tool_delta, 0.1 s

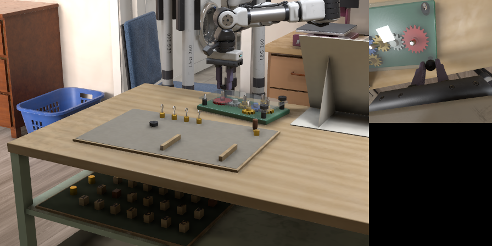R 129 545 1980, 0 100 0, -86 0 50, 25. Base. Camera 604, 0 32 95, 100 1 0

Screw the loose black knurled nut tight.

R499499500501499558475 B500500500
